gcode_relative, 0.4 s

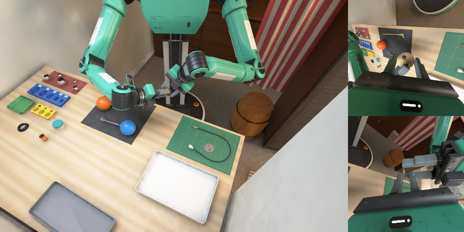R 525 -29 230, -55 72 -44, 10 57 81, 18. L 507 -14 233, -19 -51 -84, 46 70 -54, 47. Base. Camera 1084 31 842, -58 -2 -81, -4 100 0

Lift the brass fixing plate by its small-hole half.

T1 G91 G1 X0.0 Y0.0 Z0.0 A0.0 B0.0 C0.0 S0.1
T2 G91 G1 X0.0 Y0.0 Z0.0 A0.0 B0.0 C0.0 S37.0
